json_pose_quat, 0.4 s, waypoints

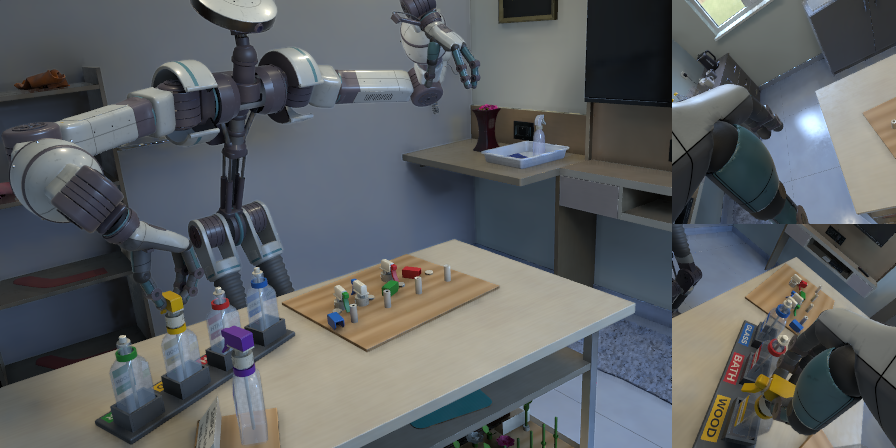R 634 -606 204, -2 0 -100, 1 100 0, 17, tips 21 40 152, 33 77 154, 9 77 153. L 542 367 467, 0 0 -100, -100 0 0, 119, tips 21 14 152, 30 -130 154, 6 -130 154. Base. Camera 1637 -1059 656, -72 63 -31, 68 73 -9
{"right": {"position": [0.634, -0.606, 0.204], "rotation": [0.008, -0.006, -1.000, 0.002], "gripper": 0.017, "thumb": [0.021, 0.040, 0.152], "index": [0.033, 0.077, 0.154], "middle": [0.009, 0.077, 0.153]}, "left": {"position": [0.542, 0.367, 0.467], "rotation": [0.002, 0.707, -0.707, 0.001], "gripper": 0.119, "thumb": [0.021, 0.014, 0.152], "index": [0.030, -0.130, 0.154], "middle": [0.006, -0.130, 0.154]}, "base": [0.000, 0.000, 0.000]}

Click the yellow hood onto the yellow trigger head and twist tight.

{"right": {"position": [0.635, -0.608, 0.196], "rotation": [0.013, -0.033, -0.999, 0.004], "gripper": 0.002, "thumb": [0.024, 0.068, 0.142], "index": [0.031, 0.063, 0.149], "middle": [0.008, 0.064, 0.148]}, "left": {"position": [0.544, 0.365, 0.468], "rotation": [0.001, 0.707, -0.707, 0.000]}}
